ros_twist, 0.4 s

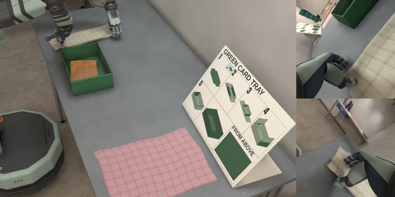R 360 20 23, -1 12 -99, -11 99 12, 60, tips 13 3 105, 18 75 106, 4 75 106, -12 74 103. L 629 48 22, -1 12 -99, -12 99 12, 45, tips 12 -10 105, 18 -68 106, 3 -66 106, -12 -68 103. Base. Camera 293 -1456 982, 25 69 -68, 95 -32 2

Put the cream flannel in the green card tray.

right_twist: {linear: {x: 0.004, y: -0.025, z: 0.016}, angular: {x: -0.08, y: -0.01, z: 0.00}}
right_gripper: {position: 0.066}
right_thumb: {thumb_x: 0.000, thumb_y: 0.000, thumb_z: 0.000}
right_index: {index_x: 0.000, index_y: 0.000, index_z: 0.000}
right_middle: {middle_x: 0.000, middle_y: 0.000, middle_z: 0.000}
right_ring: {ring_x: 0.001, ring_y: 0.005, ring_z: -0.001}
left_twist: {linear: {x: 0.003, y: -0.021, z: 0.016}, angular: {x: -0.07, y: -0.01, z: 0.00}}
left_gripper: {position: 0.051}
left_thumb: {thumb_x: 0.000, thumb_y: 0.000, thumb_z: 0.000}
left_index: {index_x: 0.001, index_y: -0.003, index_z: -0.001}
left_middle: {middle_x: 0.000, middle_y: -0.004, middle_z: 0.000}
left_ring: {ring_x: 0.002, ring_y: -0.003, ring_z: -0.001}
cmd_vel: {linear: {x: 0.000, y: 0.000}, angular: {z: 0.000}}
